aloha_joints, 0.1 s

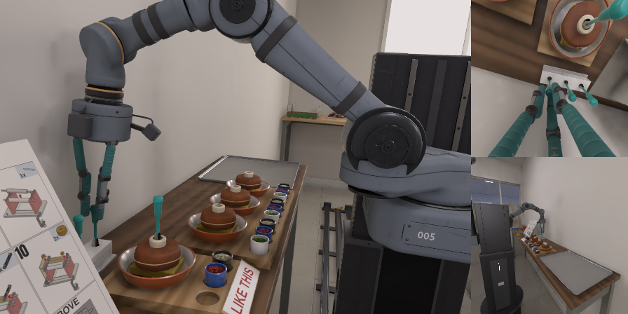R joints 47 40 44 69 -17 72 -80, 212 -593 106, 5 -9 -99, 46 89 -6, 17. Torso joints 748. Base. Camera 738 -190 359, -94 -25 -22, -27 96 5
[0.813, 0.694, 0.765, 1.209, -0.301, 1.261, -1.401, 0.13, 0.748, 0.000, 0.000, 0.000]

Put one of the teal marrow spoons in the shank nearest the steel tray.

[0.813, 0.694, 0.765, 1.209, -0.301, 1.261, -1.401, 0.12, 0.748, 0.000, 0.000, 0.000]
